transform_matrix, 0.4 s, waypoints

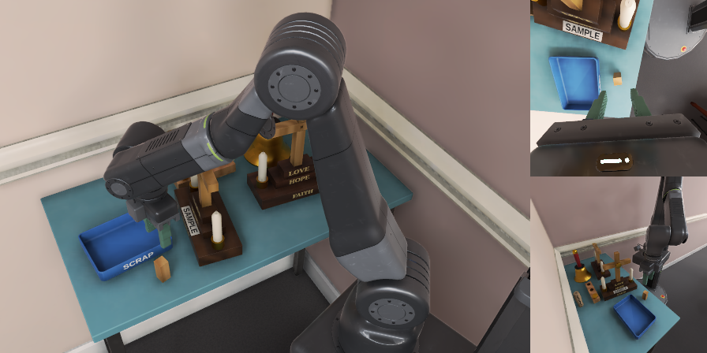R 481 181 149, 0 0 -100, -100 8 0, 43. Camera -128 536 971, 49 -53 -70, -72 -70 3
matrix: -0.080 -0.997 -0.002 0.481 -0.997 0.080 -0.003 0.181 0.003 0.001 -1.000 0.149; gripper: 0.043

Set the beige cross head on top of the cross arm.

matrix: -0.029 -1.000 -0.001 0.483 -1.000 0.029 -0.004 0.184 0.004 0.001 -1.000 0.044
